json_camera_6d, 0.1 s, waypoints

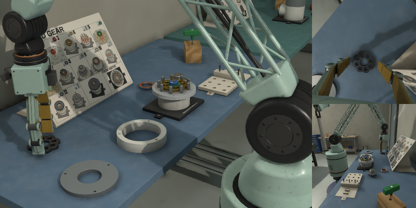R -333 98 1239, 2 90 44, -3 -44 90, 114. Base. Camera 653, -2 -90 -44
{"arm": {"position": [-0.333, 0.098, 1.239], "rotation": [-0.999, 0.028, -0.019, -0.029, -0.435, 0.900], "gripper": 0.114}, "base": [0.000, 0.000, 0.000]}

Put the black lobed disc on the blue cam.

{"arm": {"position": [-0.335, 0.100, 1.240], "rotation": [-0.999, 0.035, -0.029, -0.041, -0.436, 0.899], "gripper": 0.083}, "base": [0.000, 0.000, 0.000]}
